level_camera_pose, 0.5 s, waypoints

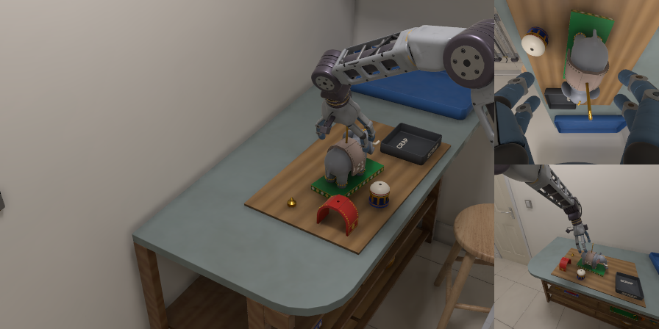R 216 929 1432, 21 92 32, -84 0 55, 107, tips 18 -62 147, 18 61 147, -18 61 147, -18 -61 147. Base. Camera 1131, -3 58 82, 100 5 0
R554732608521592532416500555107t500500500i500500500m500500500r500500500 B500500500

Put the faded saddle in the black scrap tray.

R549737614533588533430499571108
